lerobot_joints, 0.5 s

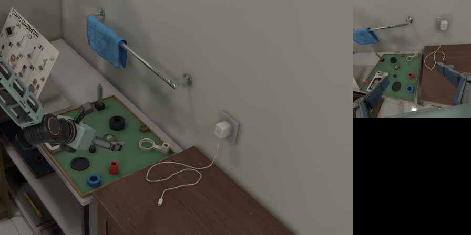R joints 35 3 -1 147 103 39 37, 457 -96 1006, 78 20 -60, 25 -97 0, 138. Torso joints 328. Base. Camera -187 -983 1933, 58 54 -61, 73 -68 9
{"j1.pos": 35.1, "j2.pos": 3.3, "j3.pos": -0.9, "j4.pos": 146.7, "j5.pos": 102.9, "j6.pos": 39.4, "j7.pos": 37.3, "grip.pos": 100, "t1.pos": 328.0, "forward.pos": 0.0, "left.pos": 0.0, "turn_left.pos": 0.0}

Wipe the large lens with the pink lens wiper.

{"j1.pos": 30.1, "j2.pos": 8.1, "j3.pos": 2.8, "j4.pos": 144.4, "j5.pos": 102.0, "j6.pos": 30.6, "j7.pos": 41.1, "grip.pos": 100, "t1.pos": 328.0, "forward.pos": 0.2, "left.pos": 0.2, "turn_left.pos": 0.0}
